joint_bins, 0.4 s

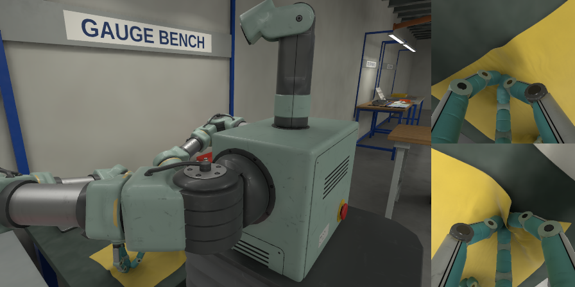R joints 89 14 -105 113 -125 92 75, 389 -3 876, 0 0 -100, -100 3 0, 5, tips 0 -8 147, 14 7 147, -5 5 147. L joints 90 39 -107 125 -128 91 59, 387 157 876, 0 0 -100, 100 -3 0, 1, tips 0 2 147, 10 -5 148, -11 -6 147. Torso joints 374. Base. Camera -167 452 1372, 62 -74 -26, -77 -64 0

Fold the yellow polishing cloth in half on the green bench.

128 128 128 128 128 128 128 23 128 144 117 110 117 113 148 116 112 128 128 128 128 128 128 128 1 128 128 128 125 129 128 131 129 128 128 128 128 128
